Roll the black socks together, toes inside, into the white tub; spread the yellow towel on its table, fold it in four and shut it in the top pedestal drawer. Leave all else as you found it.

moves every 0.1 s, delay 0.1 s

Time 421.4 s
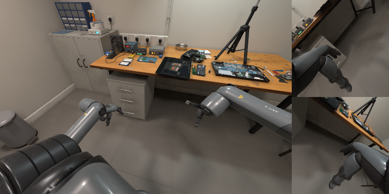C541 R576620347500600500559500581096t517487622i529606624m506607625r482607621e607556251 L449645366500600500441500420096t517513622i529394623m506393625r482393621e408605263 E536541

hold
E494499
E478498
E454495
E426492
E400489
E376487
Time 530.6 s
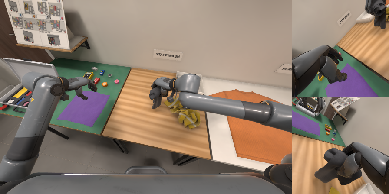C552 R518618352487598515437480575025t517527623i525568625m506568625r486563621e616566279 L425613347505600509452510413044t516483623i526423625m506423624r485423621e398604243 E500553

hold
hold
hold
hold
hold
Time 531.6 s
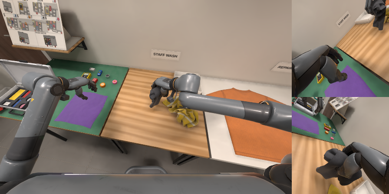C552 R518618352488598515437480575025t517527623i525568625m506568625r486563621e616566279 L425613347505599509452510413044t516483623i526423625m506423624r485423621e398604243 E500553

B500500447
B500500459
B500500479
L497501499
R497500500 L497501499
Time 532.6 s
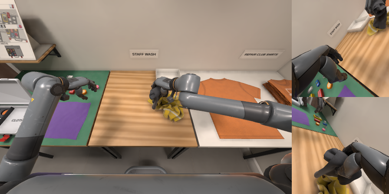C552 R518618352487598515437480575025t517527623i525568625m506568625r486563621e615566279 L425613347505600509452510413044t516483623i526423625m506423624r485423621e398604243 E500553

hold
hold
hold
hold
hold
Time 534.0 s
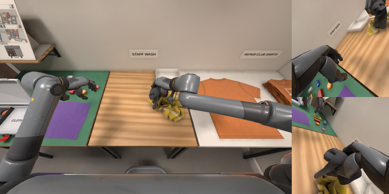C552 R518618352487598515437480575025t517527623i525568625m506568625r486563621e615566279 L425613347505600509452510413044t516483623i526423625m506423624r485423621e398604243 E500553

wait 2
R508499516503504502500
R516499533506507503500
R520499542507509504500 L500500500
R520499545508510505500
R520499545508511505500
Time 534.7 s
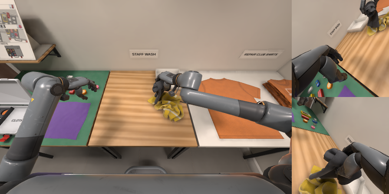C552 R524618366485596525446471579025t517527623i525568625m506568625r486563621e615569279 L425613347505600509452510413044t516483623i526423625m506423624r485423621e398604243 E500553

R520500545508511504500
R520499545509510504500
R521500545509510504500
R521502546509511504500e480523507
R519505545509510505500
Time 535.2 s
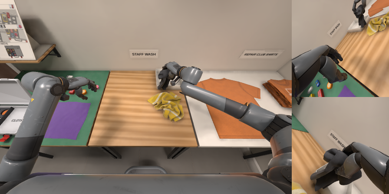C552 R537618395484589544467454582025t517527623i525568625m506568625r486563621e606582282 L425613347505600509452510413044t516483623i526423625m506423624r485423621e398604243 E500553

R515510542508509504500
R511516539508508503500
R508521536508506502500
R506526533508505502500
R505527529507505502500
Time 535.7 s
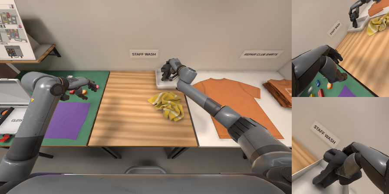C552 R543625415486581556480442579025t517527623i525568625m506568625r486563621e591594286 L425613347504600509452510413044t516483623i526423625m506423624r485423621e398604243 E500553

R504530524506505501500
R501530512502503500500
R498528500498501499500
R501515495494500498500
R503510490488500498500
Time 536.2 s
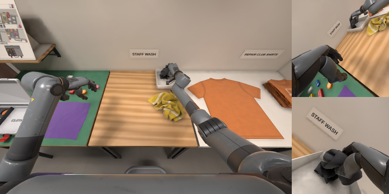C552 R544639422488579560484439578025t517527623i525568625m506568625r486563621e566602289 L425613347505600509452510413044t516483623i526423625m506423624r485423621e398604243 E500553

R505510487484501497500e547476508
R504512485483500497500e539470511
R502511486482500497500
R503509488482500496500
R502509490482500496500
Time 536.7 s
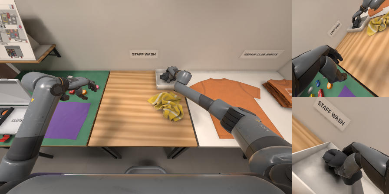C552 R546646415493594534482465592025t517527623i525568625m506568625r486563621e584590294 L425613347505600509452510413044t516483623i526423625m506423624r485423621e398604243 E500553

R501508494483500497500
R500506496484500497500
R499505497486500497500
R499503497491500499500t500499500m500501500r500502500
R499501498496500500500t500496500i500502500m500503500r499506500
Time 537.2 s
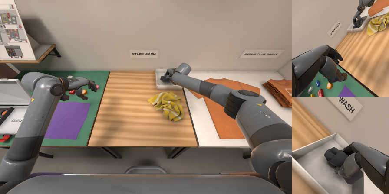C552 R547650411499600507481493598025t517527623i525568625m506568625r486563621e583576303 L425613347505600509452510413044t516483623i526423625m506423624r485423621e398604243 E500553

Rt500494500i500504500m500505500r499509500
R500500500r499508500
Ri500503500
Rt500498500i500503500m500502500r500503500
Rt500497500i500505500m500503500r500503500
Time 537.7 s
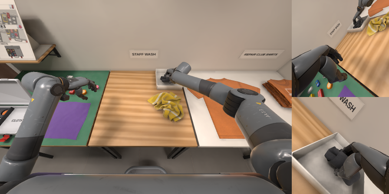C552 R547650410499600505481495598035t517521623i526573624m506573625r485573621e582575304 L425613347505600509452510413044t516483623i526423625m506423624r485423621e398604243 E500553

hold
Ri500504500
Rt500498500i500504500m500502500r500502500
Rt500497500m500503499r500503500
Ri500501500m500503499
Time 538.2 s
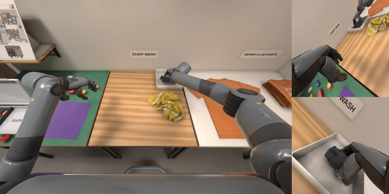C552 R547650410499600505481495598043t517518623i526578624m506576625r485576621e582575304 L425613347505600509452510413044t516483623i526423625m506423624r485423621e398604243 E500553

Ri500499500m500502500
Rt500497500i500501500m500503500r500503500
Ri500502500
Rm500502500
Rr500501500
Rt500498500i500502500m500502500r500502500
Rt500497500i500503500m500503500r500503500
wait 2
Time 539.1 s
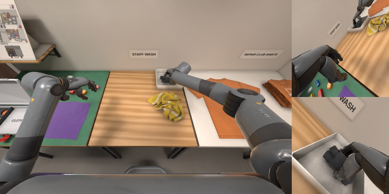C552 R547650410499600505481495598054t517512623i527582624m506582624r484582621e582575304 L425613347505600509452510413044t516483623i526423625m506423624r485423621e398604243 E500553

Rt500498500i500501500m500502500r500502500
Rt500497500i500503500m500503500r500503500
hold
hold
hold
hold
Rt500498500i500501500m500501500r500501500
Rt500497500i500503500m500503500r500503500
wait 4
Rt500499500i500501500r500501500
Rt500497500i500503500m500503500r500503500
hold
hold
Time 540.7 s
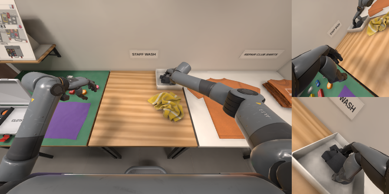C552 R547650410499600505481495598070t516504623i528590625m506590624r483591621e582575304 L425613347505600509452510413044t516483623i526423625m506423624r485423621e398604243 E500553

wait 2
R500499500
R500489500
R500477501
R501470500e514484500
R500468496501500500500e518483498
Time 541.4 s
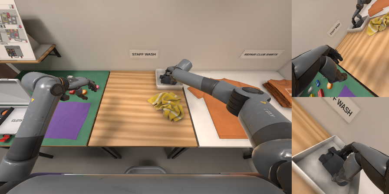C552 R547644411499600505481495598071t516503623i528590624m506591624r483591621e585573304 L425613347505600509452510413044t516483623i526423625m506423624r485423621e398604243 E500553

R502465488
R505461479502500501500r500499500
R509461472502499501500
R513464468502498500500t500502500i500497500m500498500r500498500
R519472465501496500500t500505501m500499501r500498500
